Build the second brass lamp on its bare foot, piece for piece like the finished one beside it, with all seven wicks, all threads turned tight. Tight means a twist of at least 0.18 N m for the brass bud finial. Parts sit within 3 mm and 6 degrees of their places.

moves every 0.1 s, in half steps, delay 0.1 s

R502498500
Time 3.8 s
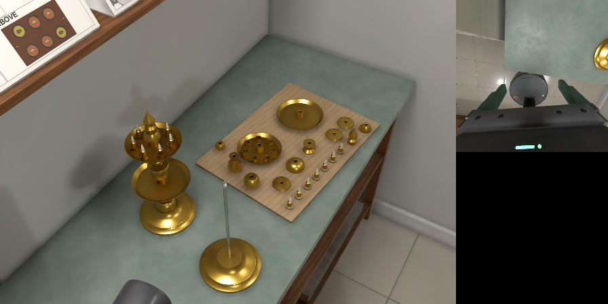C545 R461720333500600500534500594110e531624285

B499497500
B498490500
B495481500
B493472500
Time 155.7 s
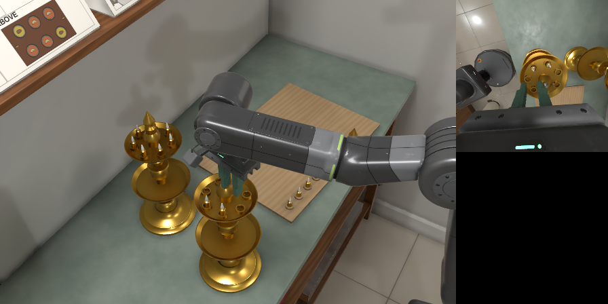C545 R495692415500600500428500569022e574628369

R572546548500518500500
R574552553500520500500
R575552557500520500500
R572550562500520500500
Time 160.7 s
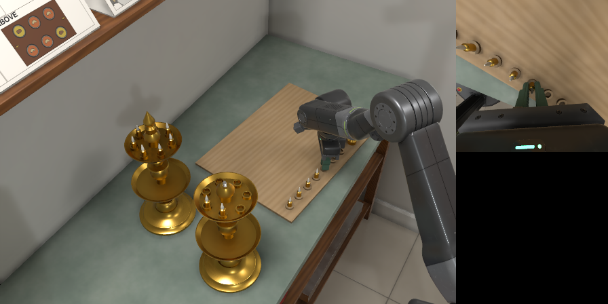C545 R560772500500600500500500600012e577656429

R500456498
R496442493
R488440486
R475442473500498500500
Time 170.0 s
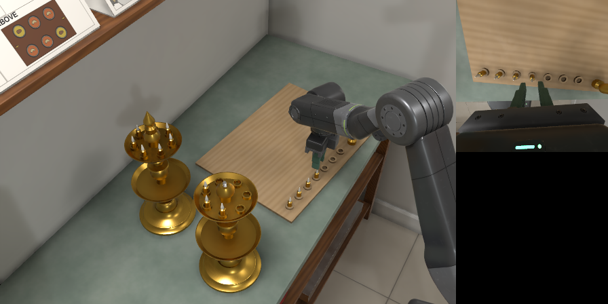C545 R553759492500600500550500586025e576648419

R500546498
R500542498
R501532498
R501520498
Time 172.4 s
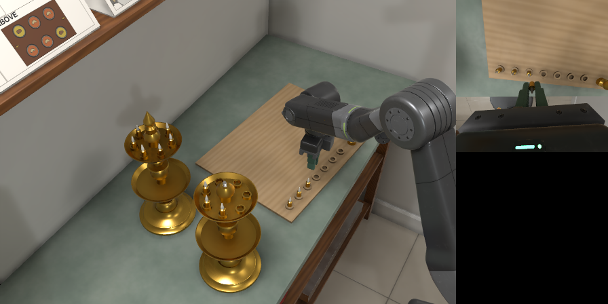C545 R547751483500600500548500588012e576642410

R456432433500494500500
R456432433498494500500
R454432433498494500500
R454432431500494500500
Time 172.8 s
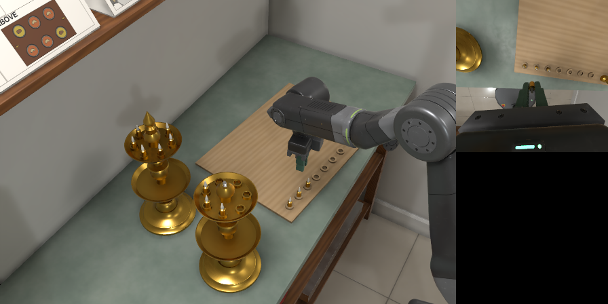C545 R538738470500600501545499589012e577634396

R454432431500496500500
R456432433498496500500
R456432433498494500500
R454432433500494500500
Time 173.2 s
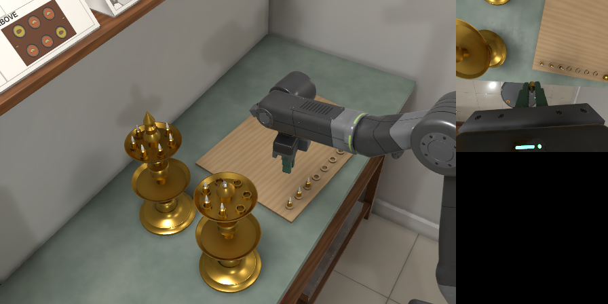C545 R526721453500600500541500591012e579630385

R454432431500494500500
R454432433
R456434433498496500500
R455444431498494500500
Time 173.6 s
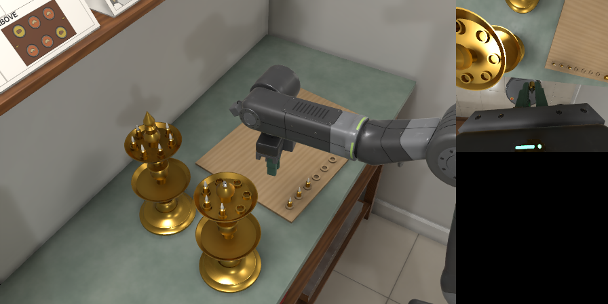C545 R515706438500600501538499593012e581627377

R454456431
R451472430500498500500
R454488431
R463500443
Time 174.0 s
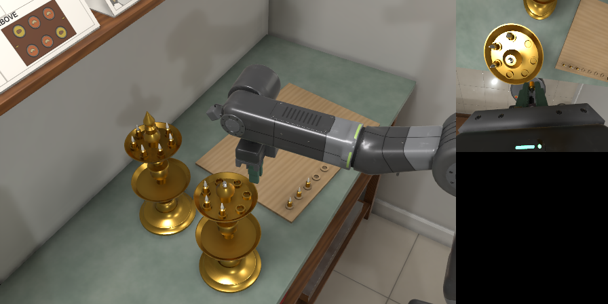C545 R504696423501600500535500594012e580627371

R473506457
R483516473
R493524487
R499516496
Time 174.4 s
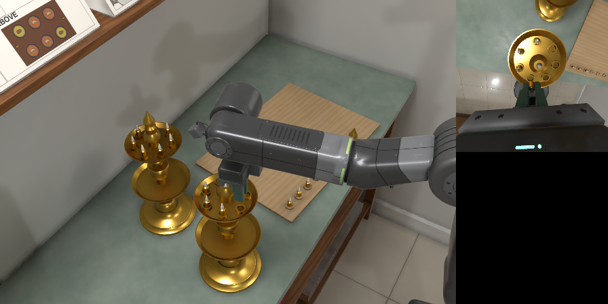C545 R497698413501600500535499594012e577627369

R501504498
hold
hold
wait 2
R504498501
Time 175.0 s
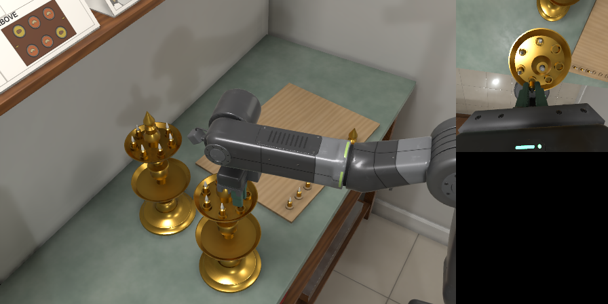C545 R497700413501600500535500594012e577627369

hold
hold
hold
R501508498
R503518497
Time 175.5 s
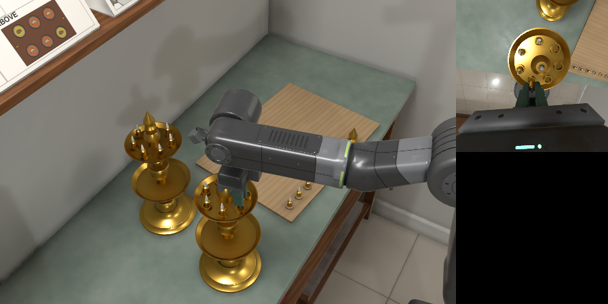C545 R497700413500600500535500594012e577627369

R504520499
R502514500
R502510500
R502510500500500502510
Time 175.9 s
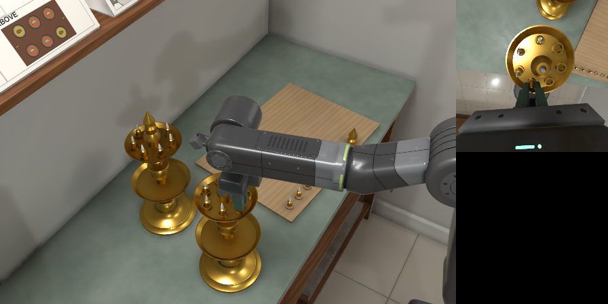C545 R497704413501600500535500594012e577627369

R502506500
hold
hold
hold
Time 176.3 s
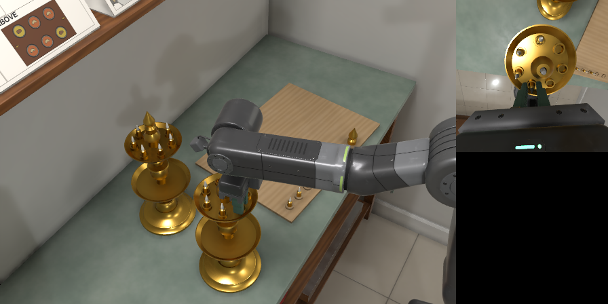C545 R497706413500600500535500594022e577627369

hold
R501474498
R504450499
R506438500
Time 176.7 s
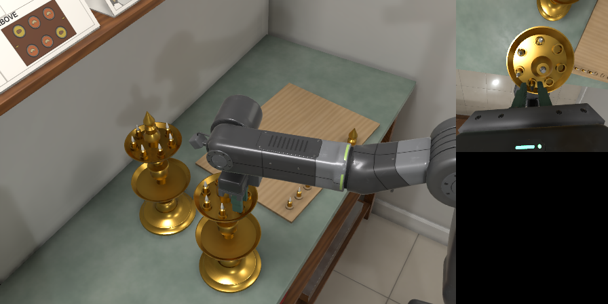C545 R497704413500600500535500594022e577627369

R511438503
R526462514500504498500
R541494525500506500500
R554526532500506500500
